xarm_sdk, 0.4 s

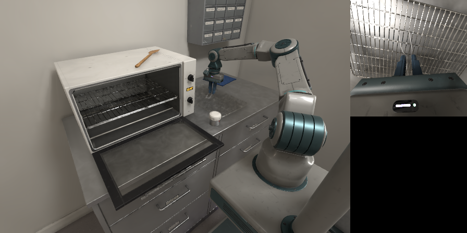R 626 -260 970, 1 0 -100, 96 28 1, 14. Camera -58 503 1444, 69 -48 -55, -58 -81 -2
arm.set_servo_cartesian([625.8, -260.4, 970.0, 179.7, 0.3, 106.3])
arm.set_gripper_position(105)

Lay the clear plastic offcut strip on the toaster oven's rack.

arm.set_servo_cartesian([551.7, -201.5, 996.1, 175.9, 0.4, 100.7])
arm.set_gripper_position(98)
